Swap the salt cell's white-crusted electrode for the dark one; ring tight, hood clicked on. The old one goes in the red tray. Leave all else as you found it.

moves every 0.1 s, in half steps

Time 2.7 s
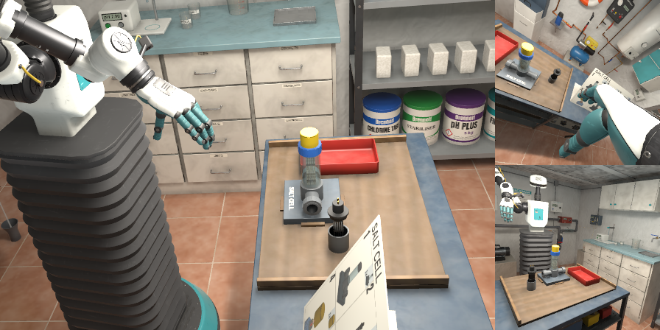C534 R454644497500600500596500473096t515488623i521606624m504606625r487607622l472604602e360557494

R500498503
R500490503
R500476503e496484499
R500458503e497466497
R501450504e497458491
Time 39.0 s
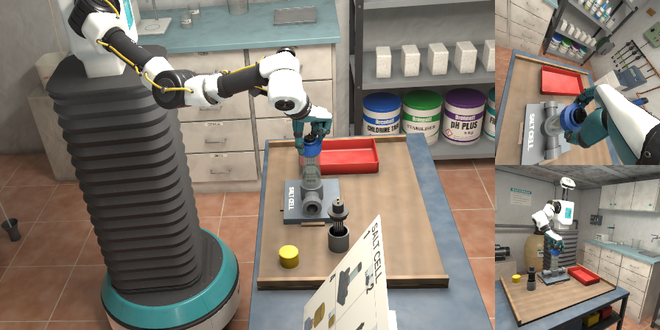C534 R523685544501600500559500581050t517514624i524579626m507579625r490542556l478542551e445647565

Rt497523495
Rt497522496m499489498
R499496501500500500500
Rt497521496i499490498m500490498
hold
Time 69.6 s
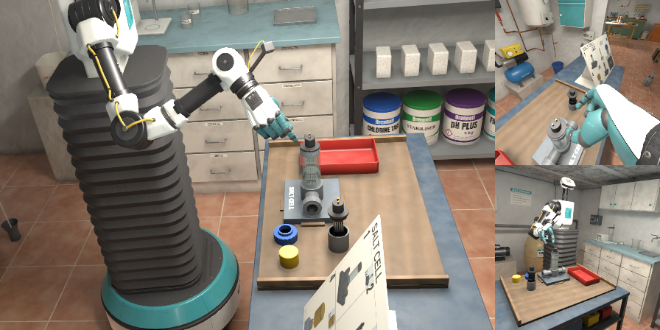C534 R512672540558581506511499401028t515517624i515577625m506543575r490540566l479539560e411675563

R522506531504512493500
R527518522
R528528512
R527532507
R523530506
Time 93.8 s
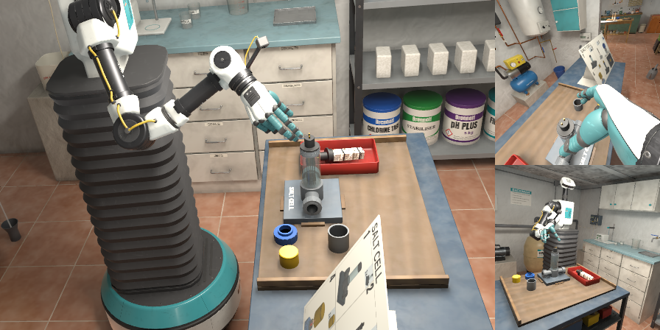C534 R513669543567574505508500400096t515489623i523605624m506597626r490540566l478539559e410677567

hold
hold
hold
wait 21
R499500490497496503500t500512502i500492501m500493500
R500502477496490507500t500515502i500488501m500488500
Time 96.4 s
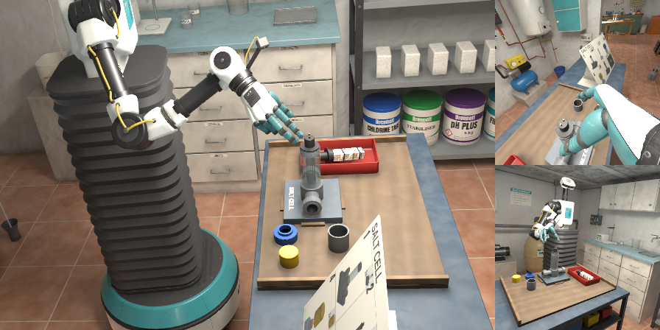C534 R513670542566575505510499400092t515494624i523599626m506602626r490540566l478539559e410677565

R502506459493484513500t500513501
R503510449491480517500t500503500m500491500
R504512441490476518500t500502500i500501499m500496500
R502512439488474520500t500499500i500502500m500500499
R502514439487474518500t500509500i500497500m500498499r500500499
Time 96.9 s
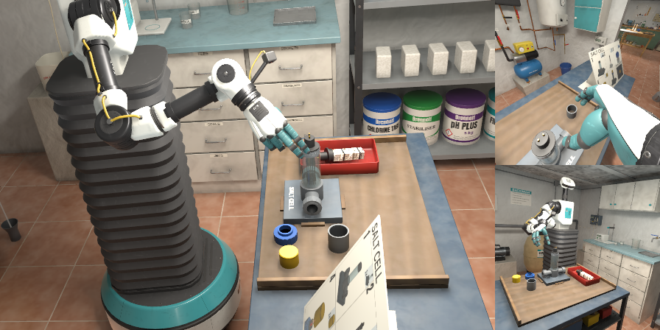C534 R513674527551586510531493405076t515502625i523594626m506593625r490540566l478539559e405665552

R501518443487474518500t500501500i500497500m500498500r500499500
R499522450488474520500t500509500i500496500m500494500r500500499l501500499
R496526456487474521500t500497500i500499500m500499501r500500501l501500500
R493532467487474521500m500501500
R489540474487474521500
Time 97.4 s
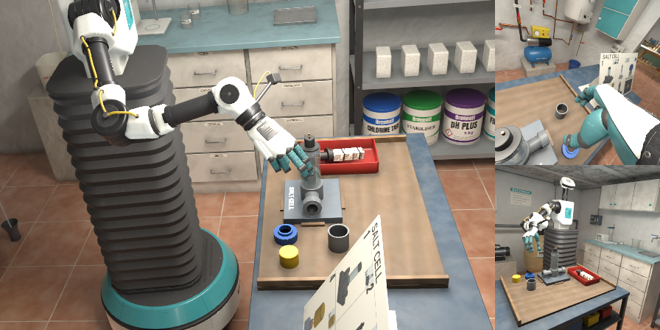C534 R512683515531594511554492416070t515505625i523590626m506590625r490540566l479539559e406659547

R486544483488474520500
R485550490487474518500
R480554497487474518500
R479558501487474521500
R479556501487474521500
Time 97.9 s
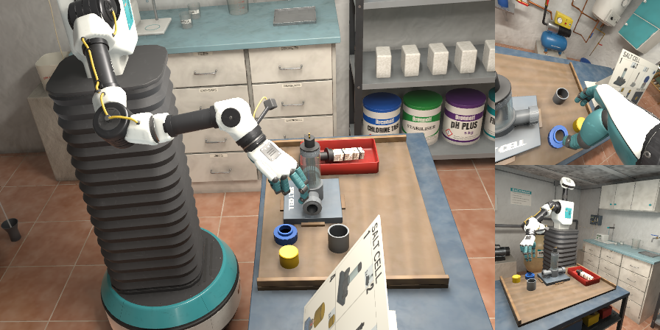C534 R507698512511599505574495433071t515504625i523590626m506591625r490540566l479539559e406662549

R480556503488476520500
R483552503491480514500
R487546504493486510500
R491536503
R497524503499498501500
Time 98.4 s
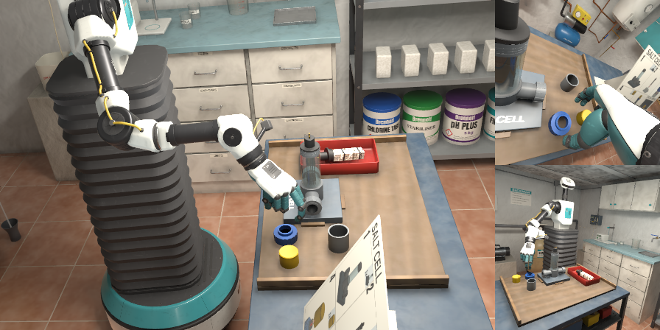C534 R503710512501600500582499443071t515504625i523590626m506591625r490540566l479539559e406667553

R499510501
hold
hold
R500514503
R500534503
R500544503
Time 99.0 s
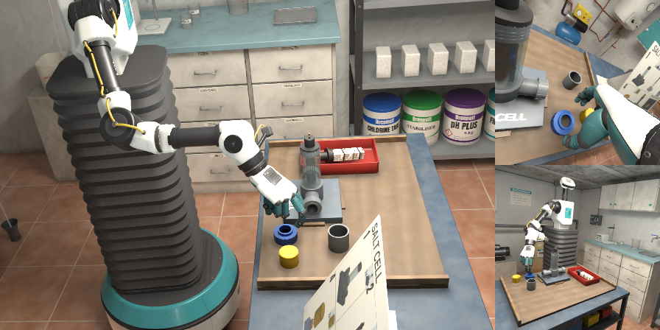C534 R503716512500600500582500443071t515504625i523590626m506591625r490540566l479539559e407669556

R501540501
R500538503
R499534501
R499530501
R500522503
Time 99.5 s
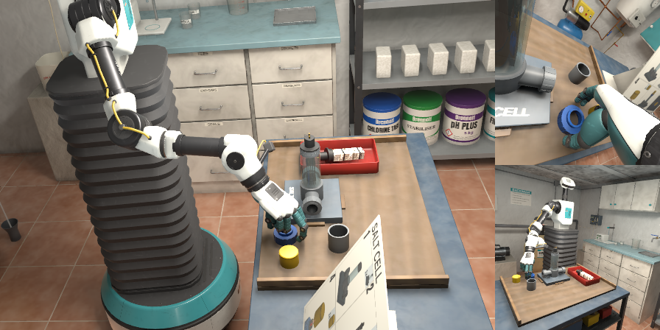C534 R504726512500600500583499444071t515504625i523590626m506591625r490540566l479539559e410672560

R499510504
hold
hold
hold
hold
Rt500503499i500496499m500494500
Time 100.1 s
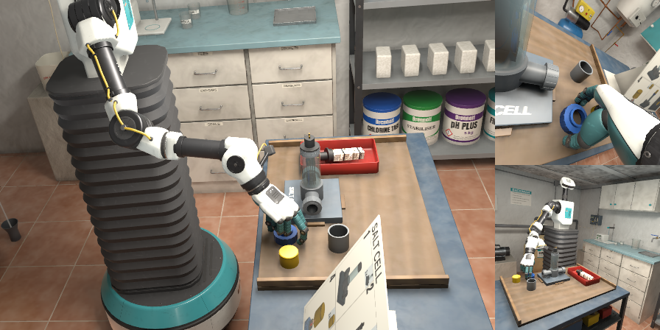C534 R504728512501600500582499443071t515504625i523590626m506591625r490540566l479539559e410673561

Rt500509499i500490499m500488500
Rt500510500i500489500m500488500
Rt500505500i500494500m500495500
Rt500499500i500496500
Rt501513499i500494500m500494499r500500498
Rt502529495i499488499m500487497r500500497l500500498
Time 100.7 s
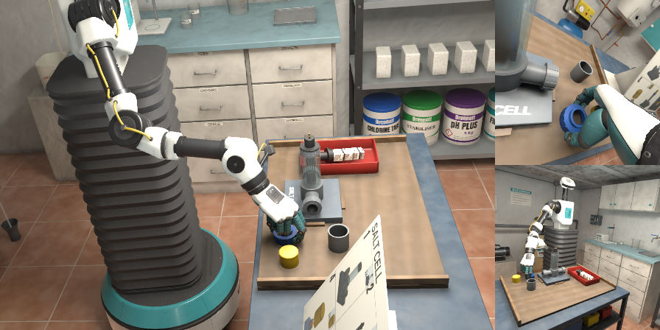C534 R504728512501600500582499443052t515512624i524579625m506579625r490540565l479539559e410673561

Rt503540490i499483497m500482495
R499492501t502536491i498482497r500500497l501500497
R499476501i498481496m500481495r500500497
R499456501t502530493i498483497m500483496r500500497l501501497
R499436504t501525495i499486498m500486497r500500497
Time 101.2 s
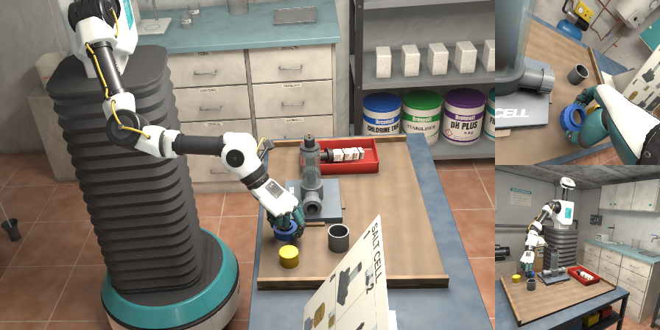C534 R504722512501600500582499443050t515514624i524579625m506578625r490540561l480539555e409672559

R499424504500498500500t501521497i499489499m500489498r500500497l500500498
R500426506500488500500t501516498i499491499m500491498l500500498
R501436507501478501500t501513498i498492499m500492498r500501497l500500498
R503442509501468501500t501512499i499494499m500493499l500501498
R504442510500464500500i499493499
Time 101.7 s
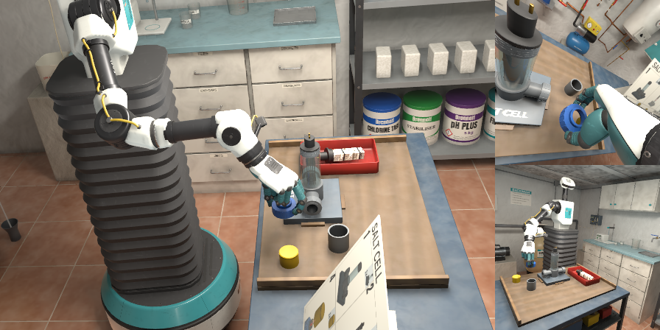C534 R504706513500600500591500459051t515512624i524579625m506578625r491541557l479540552e406664551

R504442510500462500500t501518498i499491499m500491498r499501499l500501499
R503442511500462500500t501523496i499490498m500490497l500501500
R503442511500462500500i499489498m500489497r499502499
R503442511501462499500t501523496l500501500
R504444510501464499500
